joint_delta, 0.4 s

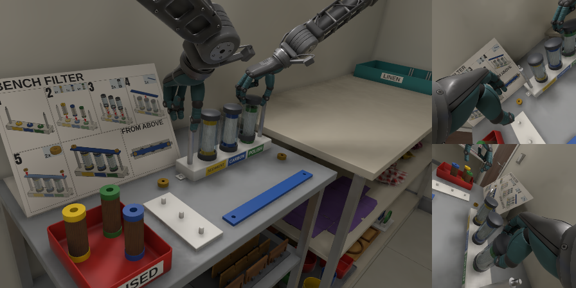R joints 10 57 -78 106 -17 -13 46, 259 -149 176, 11 9 -99, 52 84 13, 49, tips 15 14 124, 23 77 125, 7 79 126, -10 43 56. L joints -16 60 -67 123 -38 -53 90, 175 193 217, 0 -1 -100, -98 18 0, 54, tips 15 -12 124, 24 -81 125, 6 -81 125, -10 -40 66. Torso joints 713. Base. Camera -324 630 487, 61 -66 -44, -70 -71 9

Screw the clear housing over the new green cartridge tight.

R496494503491497503500485t503523496i499490498m499487496r500499500 L499501500501500500501501t500500500i500500500m500500500r500500500 B500500500
